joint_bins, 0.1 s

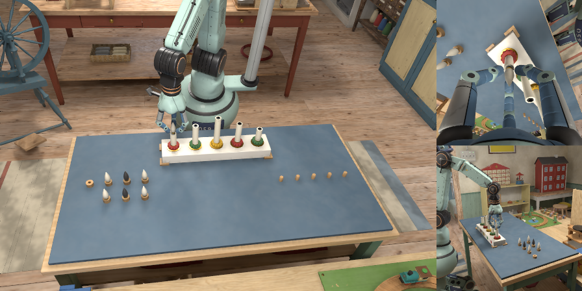R joints 30 -3 121 7 53 -146, 299 -169 145, 0 0 -100, -38 93 0, 24, tips 0 -20 147, 17 10 147, -17 10 146. Torso joints 162. Base. Camera 1191 -202 913, -71 16 -69, 16 99 6

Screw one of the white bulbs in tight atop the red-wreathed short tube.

128 128 128 128 128 112 24 128 128 128 128 128 128 128 128 128 128 128 128 128
